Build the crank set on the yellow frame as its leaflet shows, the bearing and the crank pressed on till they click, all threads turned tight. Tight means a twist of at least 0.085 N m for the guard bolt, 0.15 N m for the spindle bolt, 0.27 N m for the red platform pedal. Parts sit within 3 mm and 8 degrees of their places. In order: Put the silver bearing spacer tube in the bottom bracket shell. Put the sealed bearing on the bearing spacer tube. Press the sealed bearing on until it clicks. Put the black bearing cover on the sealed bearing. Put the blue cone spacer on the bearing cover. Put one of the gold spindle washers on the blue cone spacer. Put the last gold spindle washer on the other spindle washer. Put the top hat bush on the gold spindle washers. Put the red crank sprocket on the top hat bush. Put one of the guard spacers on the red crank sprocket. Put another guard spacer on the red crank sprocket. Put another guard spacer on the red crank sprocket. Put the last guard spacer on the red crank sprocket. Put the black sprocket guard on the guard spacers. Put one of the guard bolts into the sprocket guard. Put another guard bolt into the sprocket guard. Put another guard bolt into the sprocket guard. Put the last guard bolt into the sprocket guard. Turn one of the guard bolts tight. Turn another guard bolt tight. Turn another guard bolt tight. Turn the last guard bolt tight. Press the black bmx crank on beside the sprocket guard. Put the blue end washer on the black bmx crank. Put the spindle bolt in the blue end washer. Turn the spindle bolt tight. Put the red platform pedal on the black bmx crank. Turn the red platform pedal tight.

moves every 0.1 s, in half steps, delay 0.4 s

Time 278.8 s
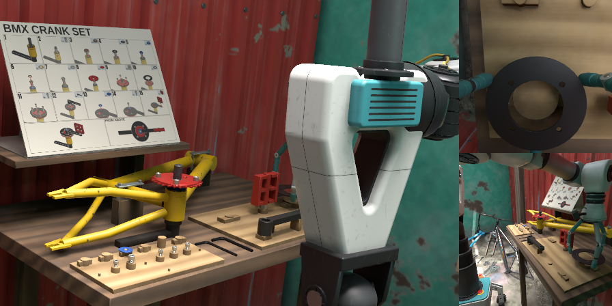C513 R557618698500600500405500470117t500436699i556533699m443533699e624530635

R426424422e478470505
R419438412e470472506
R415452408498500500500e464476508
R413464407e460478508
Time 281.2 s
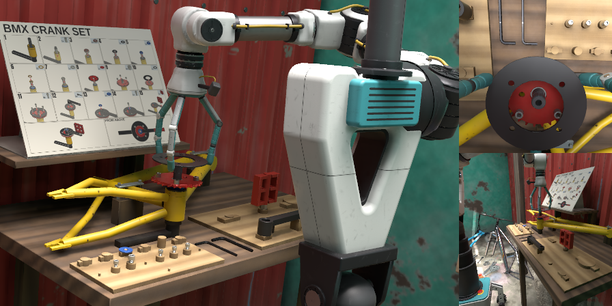C513 R481591621500600500404500471117t500436699i556533699m443533699e571512636

hold
R500500496
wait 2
R500498498
hold
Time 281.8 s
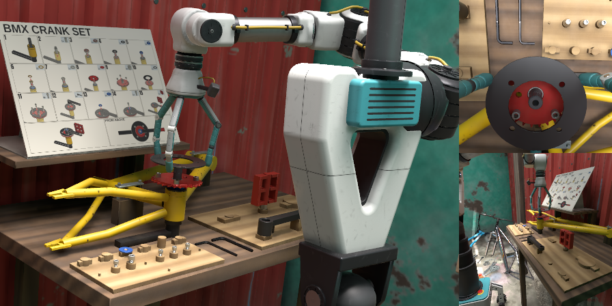C513 R481591621500600499404499471117t500436699i556533699m443533699e571513636

hold
R500506496502498498500
R502514496
R500518496502498498500
R500514498
R500512498
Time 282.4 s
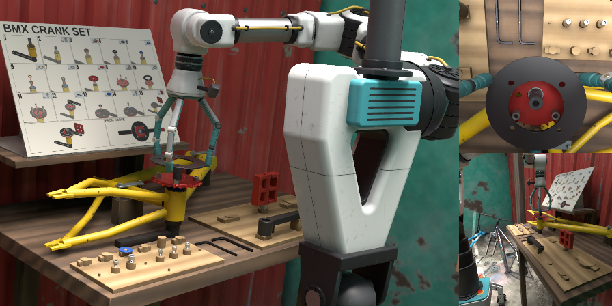C513 R481591621500600499404499471117t500436699i556533699m443533699e571513636

R500512498
R500512496
R500510496
R500508496
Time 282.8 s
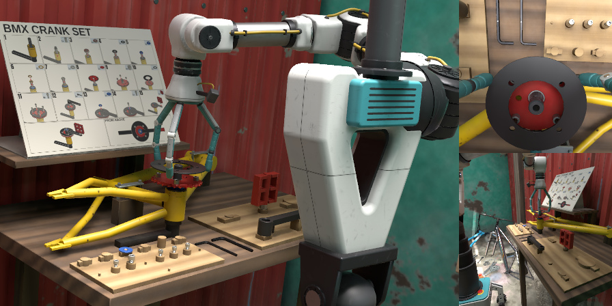C513 R481595621501600500405501470117t500436699i556533699m443533699e571514637

R500506498
R500504498
hold
hold
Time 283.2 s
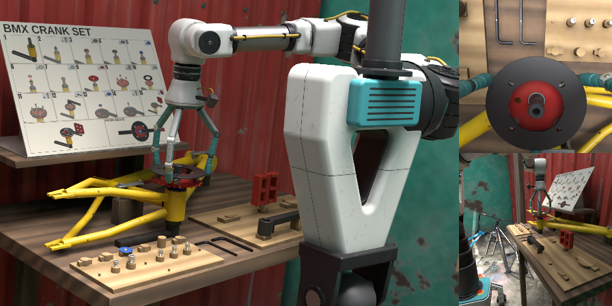C513 R481597621501600500405501470117t500436699i556533699m443533699e570516637

hold
Rt500501500i499499500m501499500
Rt500499500i500500501m500500501
Ri501500500m499500500
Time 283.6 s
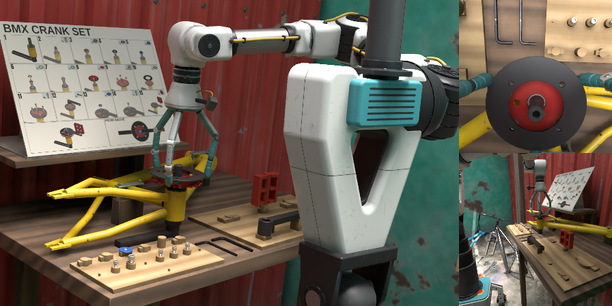C513 R481598621501600500405501470117t500436699i556533699m443533699e570516637

Rt500499500i501501500m499501500
Rt500498500i502501500m498501500
Rt500497500i502501500m498501500
Rt500492500i506503500m494503500
Rm496502500
hold
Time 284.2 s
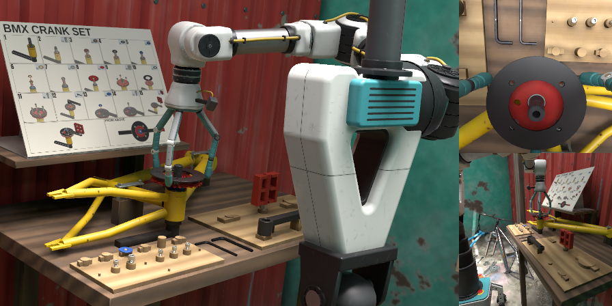C513 R481598621501600500405501470122t500434699i558534700m441535700e570516637

Rt500500501
hold
R500492496
R500484496
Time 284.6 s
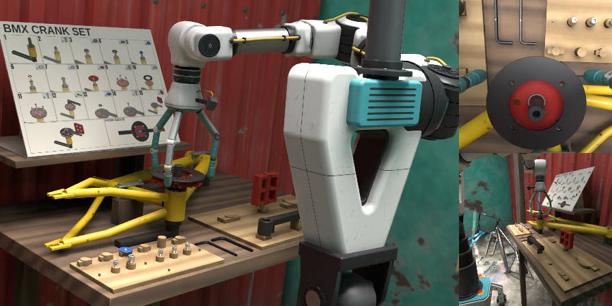C513 R481598621501600500405501470134t500427700i564537700m436537700e570516637

R500474496
R500464498
R500456498
R500456496500500502500e506476496
R500464496
R500478496
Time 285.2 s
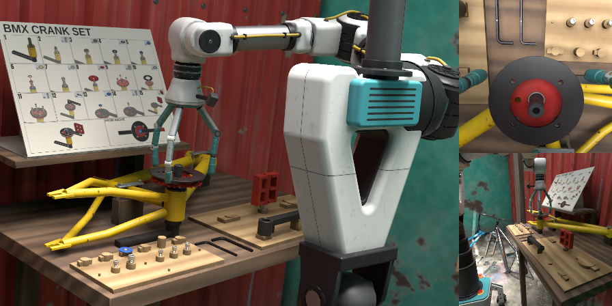C513 R481595621501600500405501470134t500427700i564537700m436537700e570515637

R500490498
hold
R500496498
hold
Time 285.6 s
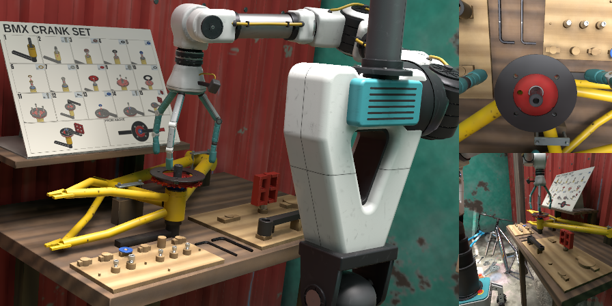C513 R481588621500600500405500470134t500427700i564537700m436537700e571511636

hold
R503492488500496500500t500504500i496497500m504498500
R507486474500494500500t500510500i491494500m509495500
R515486449500492500500t500511500i490494500m510494500
R522494427500492500500t500511500i490494500m510494500
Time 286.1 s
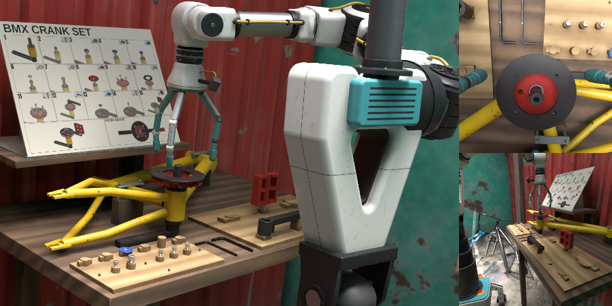C513 R481588621500600500405500470134t500427700i564537700m436537700e572511636

R527512406500490500500t500511500i490494500m510494500
R530532394500490498500t500511500i490494500m510494500e494506500
R532556394500490498500t500511500i490494500m510494500e486514501
R529574404498490498500t500512500i489494500m510494500e482526503
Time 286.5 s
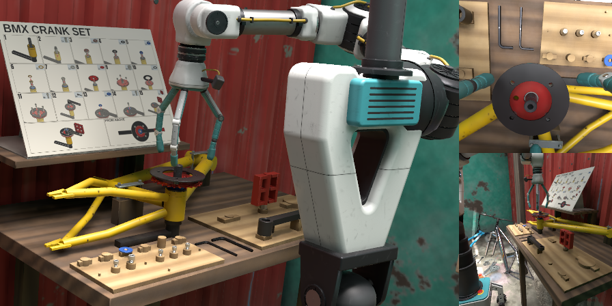C513 R483586616500600500406500466112t500438700i554531700m446531700e572510636

R522592425498490500500t500512500i489494500m510494500e482542505
R517602445498492500500t500512500i489494500m510494500
R508588468t500513500i489494500m511494500
R505566484t500513500i489494500m511494500
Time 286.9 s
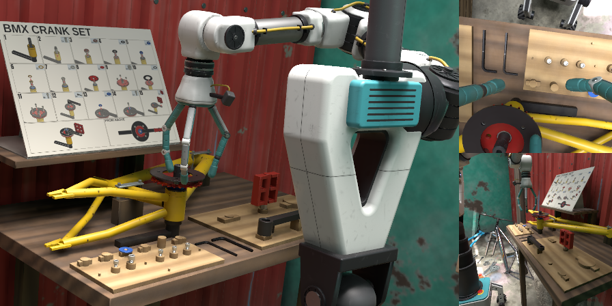C513 R489595596500600501408501460077t500455700i539522700m461523700e570511636

R502542494t500513500i489494500m511494500
R500526496t500507500i489494500m511494500
R500512496t500506500i495497500m505497500
Rt500504500i497498500m504497500
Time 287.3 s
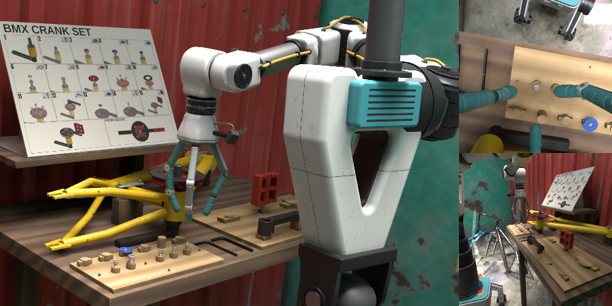C513 R491611589500600500410500456044t500473700i525514700m474515700e566520637

Rt500506498i495497498m505497498
R500498498t500501500i499499500m502499500
hold
R500500498
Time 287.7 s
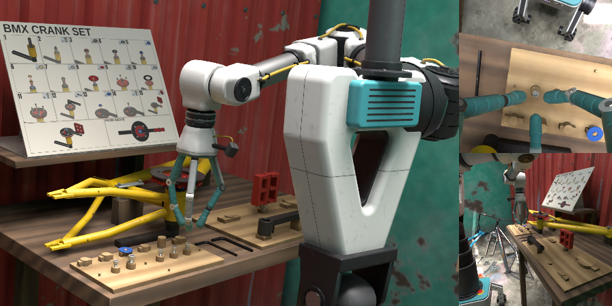C513 R491615588500600500410500457023t500483700i516509700m484509700e566522637

R500510498
R498520498
R498534498
R498542498
R500538496
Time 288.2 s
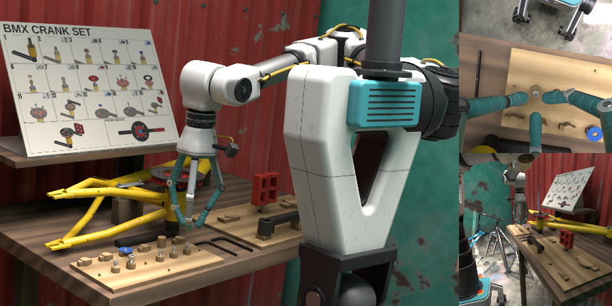C513 R491615589500600500410500456020t500483700i514508700m486508700e566522637

R500526496
R500516496
R500510498
hold
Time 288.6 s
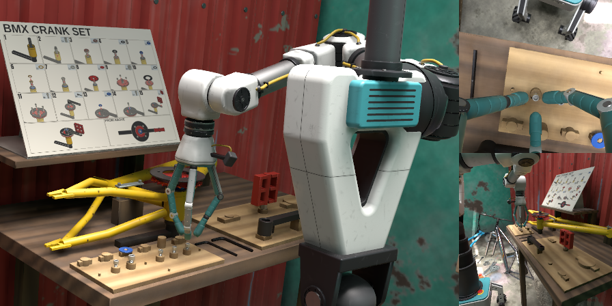C513 R491622589500600500410500456020t500483700i514508700m486508700e565527637

hold
hold
Rt500504500i497499500m503498500
Rt500506500i495498500m505497500
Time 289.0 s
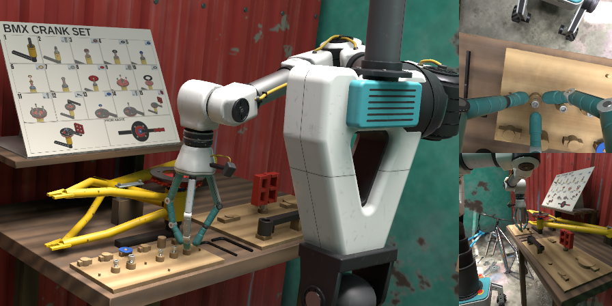C513 R491625589500600500410500456020t500483700i514508700m486508700e565529637

Rt500506500i495497500m505497500
Rt500506500i496497500m505497500
Rt500506500i496497500m505497500
Rt500502499i499499499m502499499
Rt500505497i493496497m507496497
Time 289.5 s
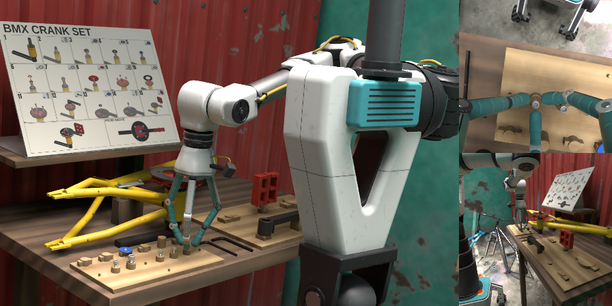C513 R491625589500600500410500456011t500488700i511506700m489506700e565529637

Rt500506497i492495496m508495496
hold
Ri493496497
Rm507496497
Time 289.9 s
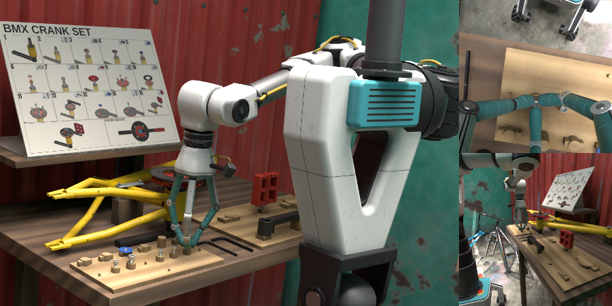C513 R491625589500600500410500456006t500492700i509505700m492505700e565529637

hold
hold
R500496498
R500492498
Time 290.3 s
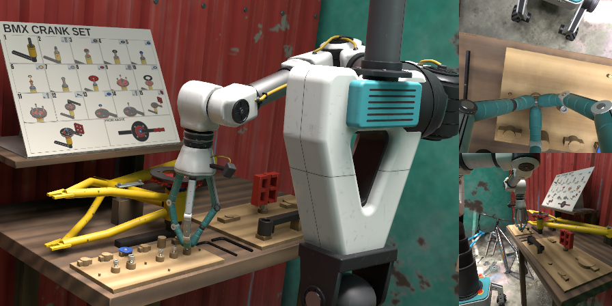C513 R491625589500600500410500457004t500492699i508505699m492504700e565529637

R500486498
R500480496e502482498
R500468496
R500456498502494500500
R500438500500472500500
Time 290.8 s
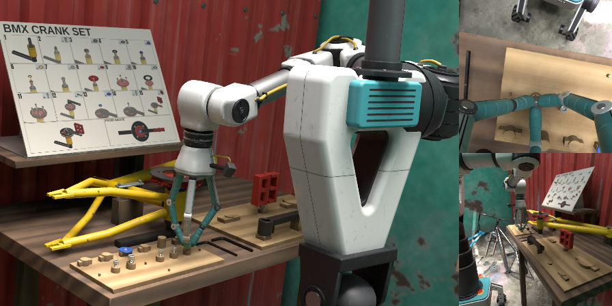C513 R491625589500600500410500457004t500492699i508505699m492504699e565529637

R498422504500444500500
R498412508500414500500
R499410514500392498500
R499412524500382498500e526462501
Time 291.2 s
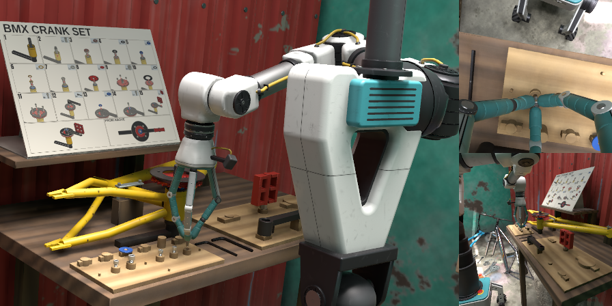C513 R491618589500600500411500454004t500492699i508505699m492504699e566523637

R500418534500380498500m508497497e528472500
R500426546500378500500e532482502
R501436558502378500500e532492504
R500452570502378500500e532506508
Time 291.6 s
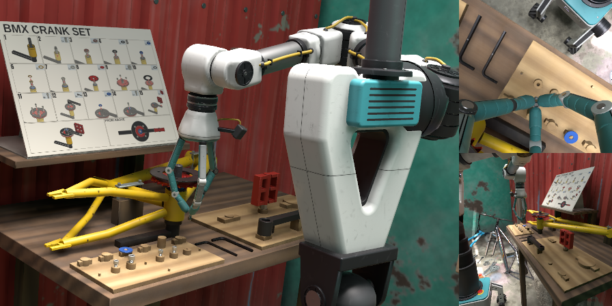C513 R491603591500600500448500415004t500492699i508505699m492504699e569516637

R498466578500378500500e533512510
R500486582500378498500
R500498580500378500500
R499506564502378500500
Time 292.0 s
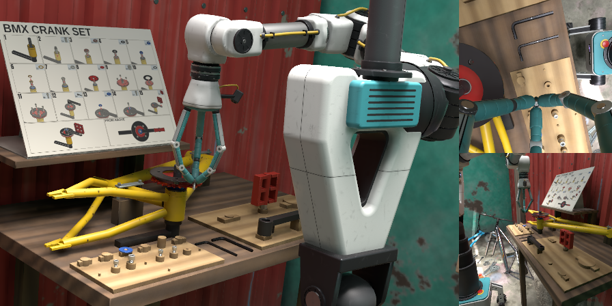C513 R491590600500600500521500402004t500492699i508505699m492505699e575513637

R499508546502380500500e512522505
R500506528502392500500
R501504514502412500500
R500502506502444500500
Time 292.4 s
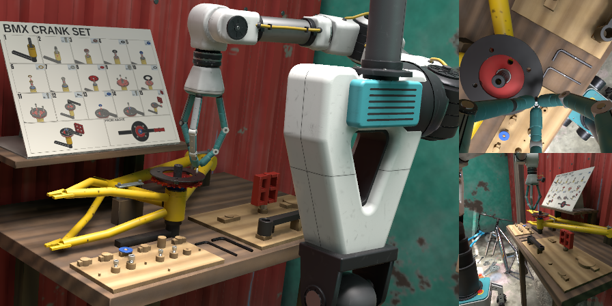C513 R491588615500600499583499444004t500492699i508505699m492505699e580518639

hold
hold
hold
hold
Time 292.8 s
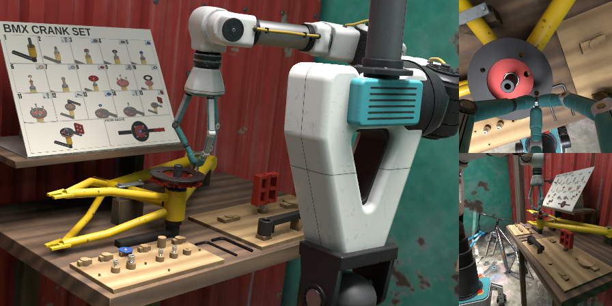C513 R491589621500600500600500499004t500492699i508505699m492505699e580520639

R498500496500492500500
R498500496498486500500
R498500496498480500500t500504499m507495497
R498500498500480498500
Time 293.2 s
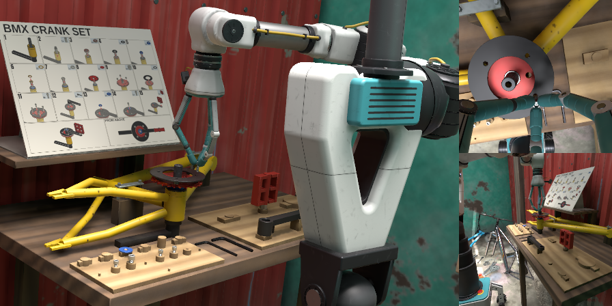C513 R491590621500600501599500510004t500492699i508505699m492505699e580521639

R498500498500478498500
R498502496500480498500
R500504496500486500500
R500508496
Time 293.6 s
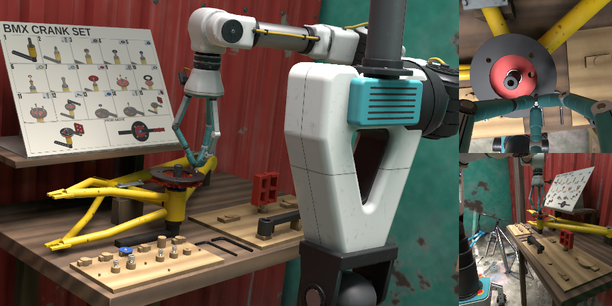C513 R491590621500600500598500519005t500492699i508505699m492505699e580521639

R500508498
R500510498
R500512498
R500514496
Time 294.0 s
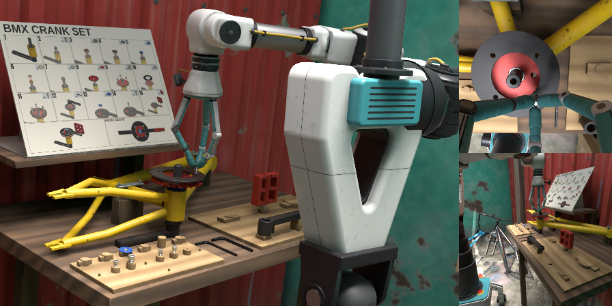C513 R491591621501600500595499530005t500492700i508505699m492504699e579522640

R500510496
R500506496
R500502498
Rt500505498i494495498m508497497
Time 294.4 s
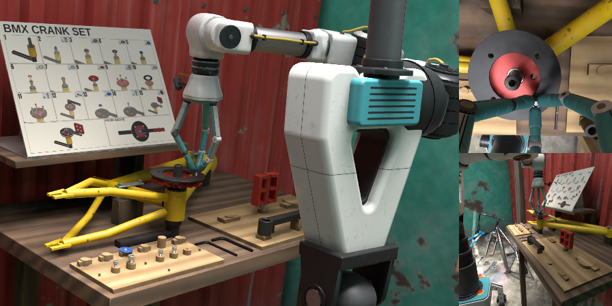C513 R491594621501600500595499530005t500492700i508505699m492504699e579524640

hold
hold
R500498496500544500500e504490500
R500498498500588500500
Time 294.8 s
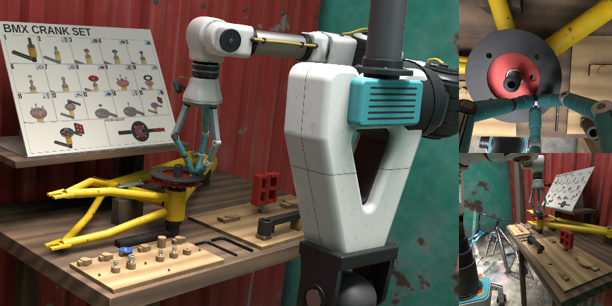C513 R491595621501600500595499530005t500492699i508505699m492504699e580524640

R500498498500616500500
R500498498502624500500i492497497e506492500
R500498498502624500500
R500498498502626502500
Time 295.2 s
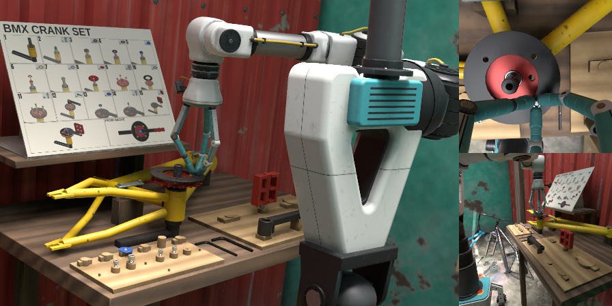C513 R491595621501600500599499515005t500492699i509504699m493505699e580524640

R500498498500626502500i491498497m506494497e508492500
R500498500500626500500
R500496498500624500500e502486498
R500498498500624498500
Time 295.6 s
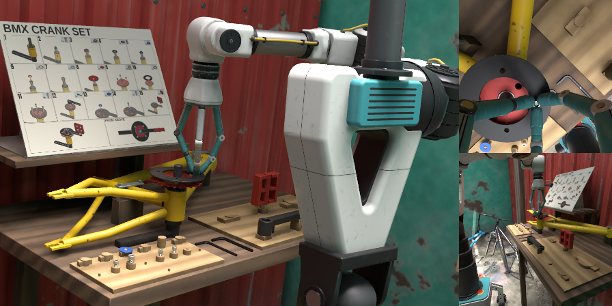C513 R491595621500600500576500435005t500492699i509504699m493506699e580522640

R500498496500626500500
R500498498500626500500e502488498
R500496498500626500500
R500496498500624500500
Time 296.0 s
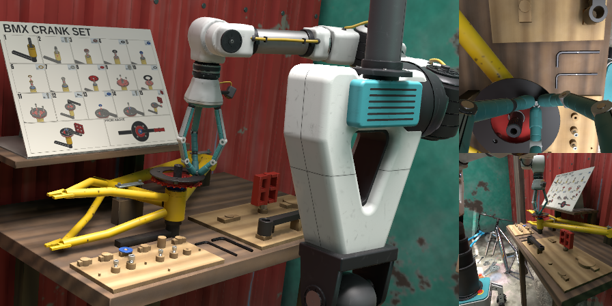C513 R491595622500600500507500400004t500492699i508505699m492505699e581519639

R500496496500624500500e504486498
R502498496500626500500
R502498496500626498500
R500500496500626498500e502486496
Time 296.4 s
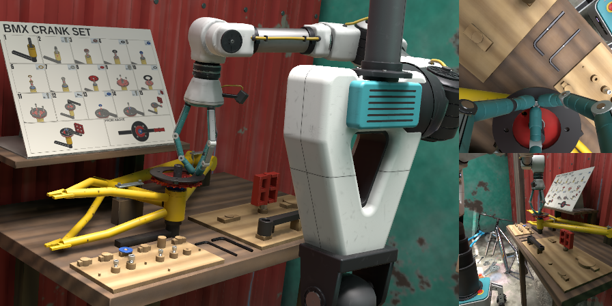C513 R491595622500600500435500424004t500492699i508505699m493504699e581517639

R500498496500626500500
R500496496500626500500
R500496496500626500500e506488498
R500498498500624500500i493496497m507497497
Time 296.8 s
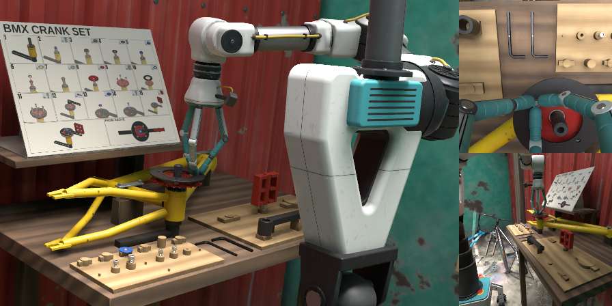C513 R491595621500600500400500493004t500492699i508505699m492504699e581515638

R500498496500624500500e504482496
R500498496500626500500
R498496496500626500500
R498498496500626500500e496482494
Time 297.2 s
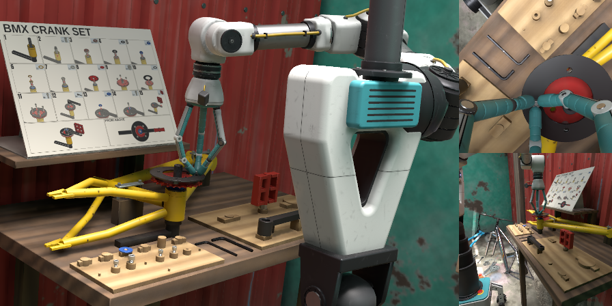C513 R491595621500600500419500558004t500492699i508505699m492504699e581513638

R498498496500626500500
R498498498502626500500
R498498496500624500500i492497497m506495498e500482494
R500498498500618500500
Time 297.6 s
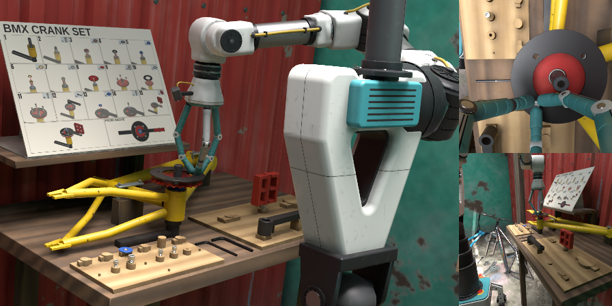C513 R491595621500600499484501599005t500492699i508504699m493505699e581509637

R500496498500582500500
hold
hold
hold
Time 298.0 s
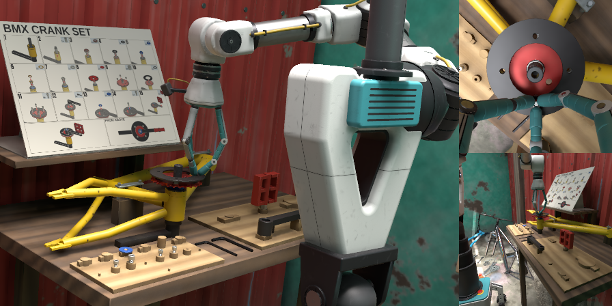C513 R491595621500600500558500582005t500492699i508505699m492505699e580506636

hold
Rt500502500i496498499m504498499
Rt500501500i499500500m500500501
Rt500499500i501501500m499500500
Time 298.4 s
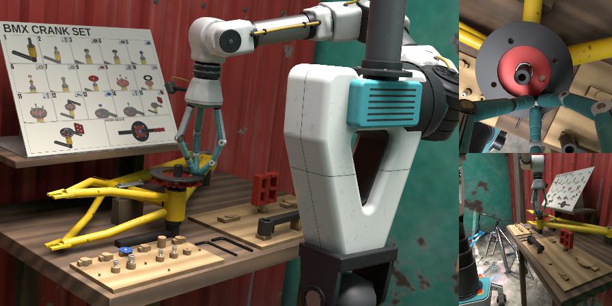C513 R491595621500600500577500563004t500492699i508505699m492505699e580504635

Rt500498499i501501499m499501499
Rt500498499i502501499m498501499
Rt500497500i502501500m498501500
Rt500495500i504502500m496502500
Rt500495501i503502501m496502500
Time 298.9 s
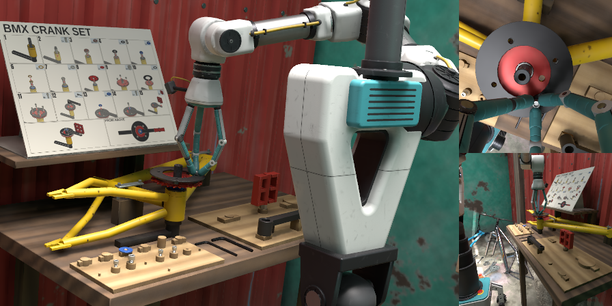C513 R491595621500600500577500564008t500490699i509506699m491505700e580504635

hold
hold
R498496496
R498490496
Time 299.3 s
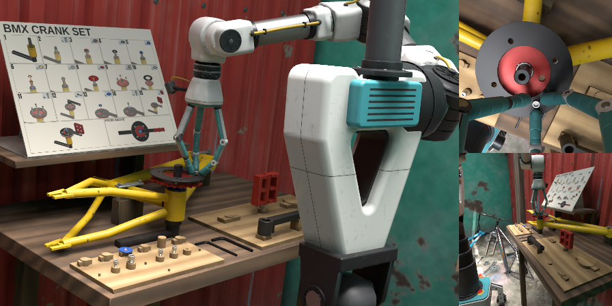C513 R491595621500600500577500564017t500485699i513508699m487507699e580504635

R498482494
R499474488
R497476474500488500500
R494486458500464500500
R491498446500434498500
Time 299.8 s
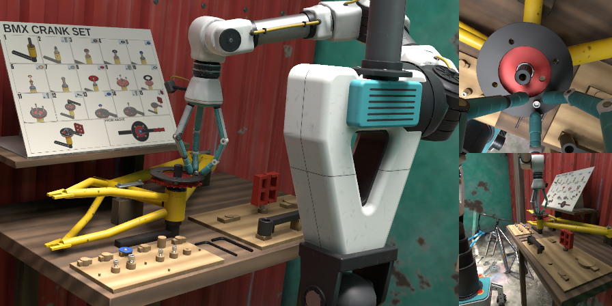C513 R491594621500600500577500564019t500484700i514508700m486508699e580504635

R491506442500410498500e480510501
R491510442500396500500e478512501
R491512442500392500500
R491516444500390500500
